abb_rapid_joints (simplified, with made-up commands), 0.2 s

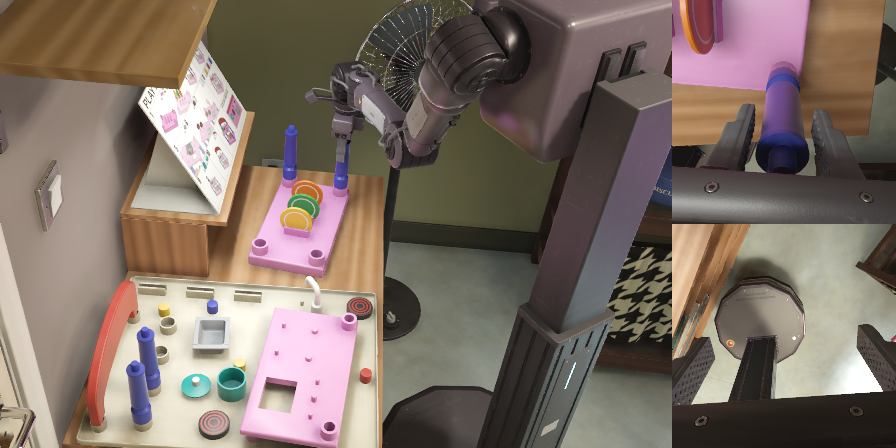R joints 121 45 -112 121 -79 19 164, 410 -171 1220, 0 0 -100, 0 -100 0, 110. L joints 25 -7 -13 60 6 -86 55, 564 102 917, 0 0 -100, 72 -69 0, 43. Torso joints 935. Base. Camera -754 1027 1995, 64 -45 -63, -53 -85 7
T_ROB_R: MoveAbsJ [120.7,44.5,-111.9,120.7,-79.3,18.5,163.8], v10, fine, tool0;
T_ROB_R: g_MoveTo 110.0;
T_ROB_L: MoveAbsJ [24.6,-6.7,-13.2,60.5,6.5,-85.7,54.7], v10, fine, tool0;
T_ROB_L: g_MoveTo 43.2;
Set_torso [935.2];
Set_base [0.0,0.0,0.0];

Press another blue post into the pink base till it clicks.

T_ROB_L: MoveAbsJ [23.9,-6.0,-14.0,67.6,7.1,-92.0,54.5], v200, fine, tool0;
Set_base [-0.1,0.0,0.0];
